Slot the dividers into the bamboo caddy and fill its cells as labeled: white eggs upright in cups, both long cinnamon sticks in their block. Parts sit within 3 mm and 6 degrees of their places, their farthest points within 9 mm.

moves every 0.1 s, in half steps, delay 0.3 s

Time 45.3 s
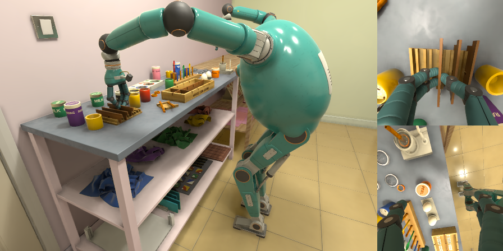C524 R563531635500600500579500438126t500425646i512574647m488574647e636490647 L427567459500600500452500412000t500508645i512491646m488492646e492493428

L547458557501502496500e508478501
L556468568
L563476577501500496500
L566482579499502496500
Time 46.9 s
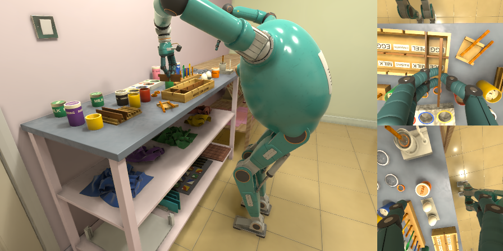C524 R563531635500600500579500438126t500425646i512574647m488574647e636489647 L477549518508600499449503414000t500508645i512491646m488492646e490478446

L549526559502500496500
L532530536e495502538
L514528516
L503518504
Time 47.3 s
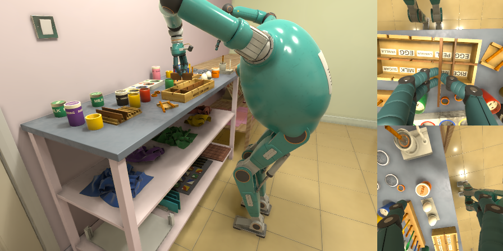C524 R563531635500600500579500438126t500425646i512574647m488574647e636489647 L490552534510600499448504415000t500508645i512491646m488492646e487475461

hold
hold
hold
hold
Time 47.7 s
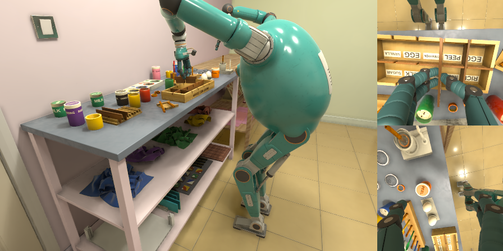C524 R563531635500600500579500438126t500425646i512574647m488574647e636490647 L494556538511599500448506415000t500508645i512491646m488492646e486476467

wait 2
L505508495498502498500
L509514491
L507518493497502496500
L502520498495502493500
L498520502495500493500
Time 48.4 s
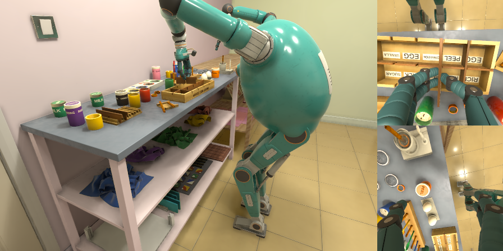C524 R563531635500600500579500438126t500425646i512574647m488574647e636490647 L494558537512599499448505415000t500508645i512491646m488492646e486476467

L498518502497500494500
L498512502497500494500
L500508500
L498506502500500502500
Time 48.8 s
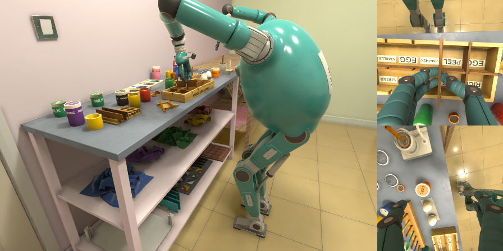C524 R563531635500600500579500438126t500425646i512574647m488574647e636490647 L495562537516599496447505415000t500508645i512491646m488492646e485479469

L498506502503500506500
L498506500507500509500
L500508498508500513500t500482490i500516492
L502512496510500515500
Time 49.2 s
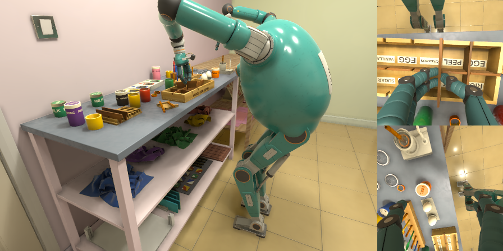C524 R563531635500600500579500438126t500425646i512574647m488574647e636490647 L495563537517598495447505415000t500508645i512491646m488492646e484480470

L504512497510500515500
L504512497509500511500
L502512498505500509500
hold
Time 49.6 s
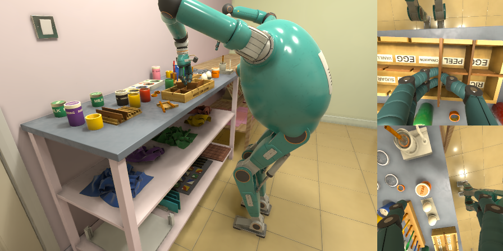C524 R564531635500600500579500438126t500425646i512574647m488574647e636490647 L495564536509600500447505416000t500508645i512491646m488492646e485479467

hold
hold
hold
hold
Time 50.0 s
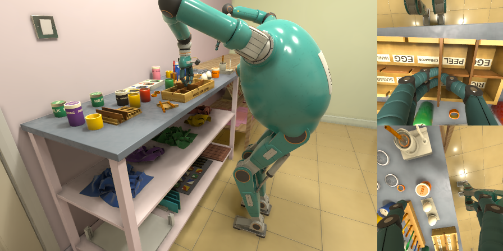C524 R563531635500600500579500438126t500425646i512574647m488574647e636490647 L496566536503600504446505416000t500508645i512491646m488492646e485478466

Lt500490496i500508497m500508497
Lt500499500i500501500m500501500
Lt500502500i500499500m500499500
Lt500503500i500498500m500497500
Lt500503499i500497499m500497499
Lt500503500
Lt500503500i500498500m500498500
Li500499500
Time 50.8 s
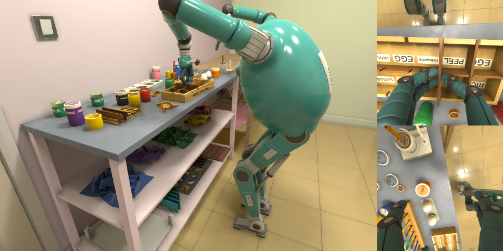C524 R563531635500600500579500438126t500425646i512574647m488574647e636490647 L496566536503600504446505416003t500510645i512489646m488489647e485478466

L500496500
L500486500t500502501
L500476498498498502500
L498474498496498503500t500502501i500499501m500499500
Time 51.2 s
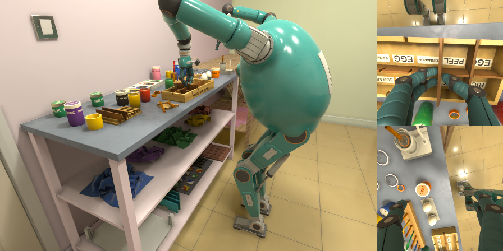C524 R563531635500600500579500438126t500425646i512574647m488574647e636490647 L496566536503600504446505416007t500512644i512487646m488487646e485478466

L497480494493498505500
L492490487491498505500e508484503
L492500487t500501500
L497514494
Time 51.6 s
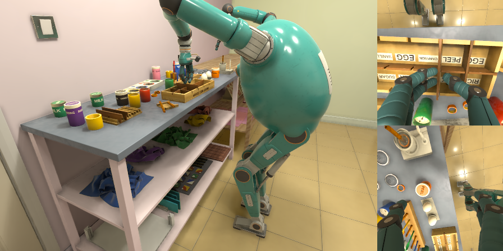C524 R563531635500600500579500438126t500425646i512574647m488574647e636490647 L495562536501600502447502415010t500514645i512487646m488487646e486476466

L500524498
L502524502
L502524502i500498501m500499501
L502520502
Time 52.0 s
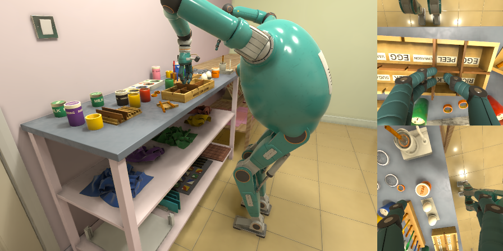C524 R563531635500600500579500438126t500425646i512574647m488574647e636489647 L494563533499600499448499415011t500515645i512487646m488486646e487474466

L502516502i500497501m500498501
hold
Li500496501
hold
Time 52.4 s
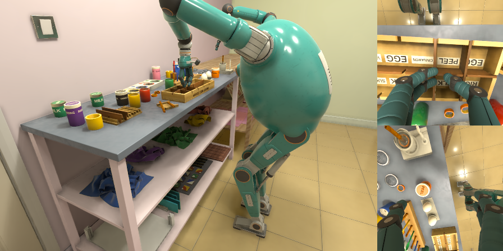C524 R563531635500600500579500438126t500425646i512574647m488574647e636489647 L494566534499600499448499415010t500515645i512488646m488487646e486476468

Li500495502m500497501
L498500500
L498488498m500497502
L488478486500500500500i500495502
L470478466i500501500m500501500
L453484445
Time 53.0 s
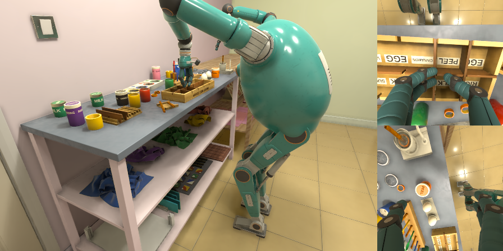C524 R563531635500600500579500438126t500425646i512574647m488574647e636489647 L494566534499600499448498415013t500515645i512485647m488485646e486476468

L439488430500498500500i500503499
L430490420e515512417
L428492416e518514420
L428494416500498500500e520518424
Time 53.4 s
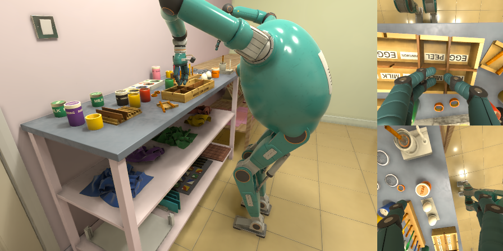C524 R563531635500600500579500438126t500425646i512574647m488574647e636489647 L487562525499600499448499415013t500515645i512484647m488485647e487476459

L428496416
L428498418
L428496418500498500500
L428496416
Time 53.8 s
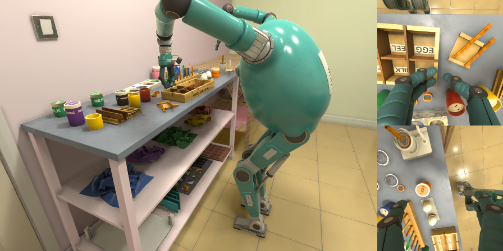C524 R563530635500600500579500438126t500425646i512574647m488574647e636490647 L471560507499600500449499414013t500515645i512486647m488486647e490480440

L428496418
L428498418498498500500e511508479
L428498418
L428496418500498502500
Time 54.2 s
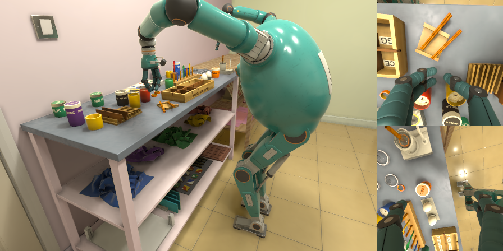C524 R563531635500600500579500438126t500425646i512574647m488574647e636490647 L455559488500600500450500413013t500515645i512486647m488486647e495485429

L428500416500498502500
L430502418
L431506423500498500500
L443510438
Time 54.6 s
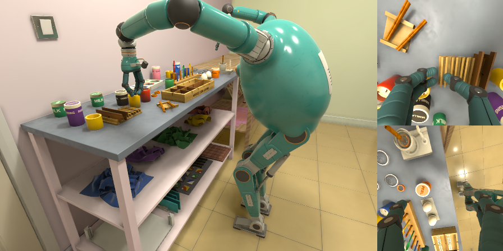C524 R563531635500600500579500438126t500425646i512574647m488574647e636489647 L438559470500600500451500413013t500515645i512486647m488486647e496488425

L463514459e488506515
L479512475e493500511
hold
hold
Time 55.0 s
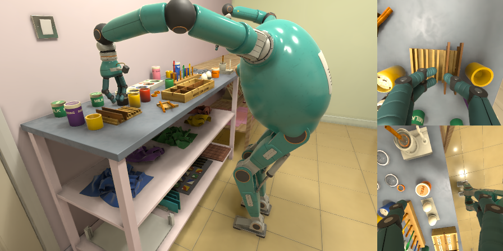C524 R563531635500600500579500438126t500425646i512574647m488574647e636489647 L425560455500600500452501412013t500515645i512486647m488486647e494491427

hold
L500500500
hold
hold
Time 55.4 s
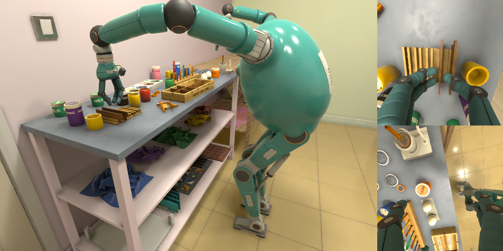C524 R563531635500600500579500438126t500425646i512574647m488574647e636490647 L423562453500600500452500412013t500515645i512486647m488486647e493491428

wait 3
L500506500
L500514500
L500522500
L500526500
L500526500
L502522500
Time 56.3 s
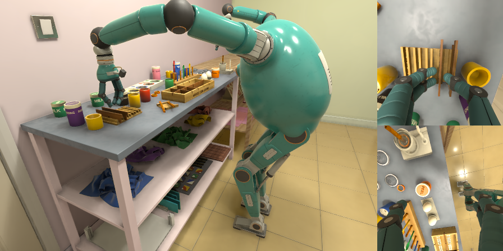C524 R563531635500600500579500438126t500425646i512574647m488574647e636490647 L423564453500600500452500412013t500515645i512486647m488486647e492491428

L500516502
L500510500
hold
hold
